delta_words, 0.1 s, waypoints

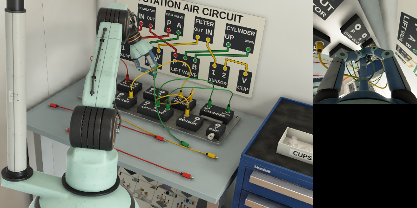R 33 803 1688, 52 85 -11, 85 -52 -2, 2, tips 0 -5 141, 10 2 144, -11 0 144. Base. Camera 934, 3 49 87, 100 -6 0

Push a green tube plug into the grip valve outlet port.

R right 30 down 26 away 6 tipnear 1 cw 1 tipright 12 open 12t500513491i474489481m528490480 B500500500
